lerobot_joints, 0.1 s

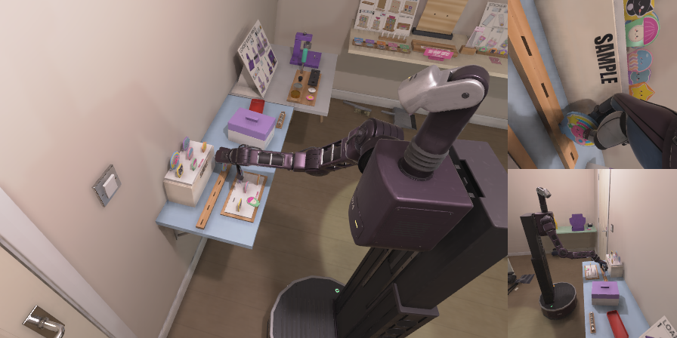R joints 15 30 -5 73 -10 -49 5, 523 -450 72, -1 -60 -80, 99 -9 5, 0, tips 13 34 103, 21 45 105, 5 45 104, -8 34 53, -17 33 48. Torso joints 778. Base. Camera 357 442 1019, 3 -67 -74, -100 -9 4
{"j1.pos": 15.2, "j2.pos": 29.5, "j3.pos": -5.3, "j4.pos": 72.6, "j5.pos": -10.2, "j6.pos": -49.1, "j7.pos": 5.4, "grip.pos": 0, "thumb_x.pos": 12.8, "thumb_y.pos": 34.4, "thumb_z.pos": 103.5, "index_x.pos": 20.9, "index_y.pos": 44.7, "index_z.pos": 104.9, "middle_x.pos": 4.7, "middle_y.pos": 44.7, "middle_z.pos": 104.4, "ring_x.pos": -8.1, "ring_y.pos": 34.3, "ring_z.pos": 52.9, "little_x.pos": -17.5, "little_y.pos": 33.0, "little_z.pos": 47.6, "t1.pos": 777.6, "forward.pos": 0.0, "left.pos": 0.0, "turn_left.pos": 0.0}

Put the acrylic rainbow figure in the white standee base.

{"j1.pos": 12.4, "j2.pos": 29.8, "j3.pos": -4.7, "j4.pos": 82.0, "j5.pos": -9.7, "j6.pos": -56.1, "j7.pos": 4.8, "grip.pos": 0, "thumb_x.pos": 17.6, "thumb_y.pos": 66.8, "thumb_z.pos": 83.1, "index_x.pos": 15.9, "index_y.pos": 27.7, "index_z.pos": 96.0, "middle_x.pos": 3.7, "middle_y.pos": 28.6, "middle_z.pos": 94.6, "ring_x.pos": -8.1, "ring_y.pos": 34.3, "ring_z.pos": 50.9, "little_x.pos": -17.5, "little_y.pos": 33.1, "little_z.pos": 45.6, "t1.pos": 777.6, "forward.pos": 0.0, "left.pos": -0.2, "turn_left.pos": 0.0}
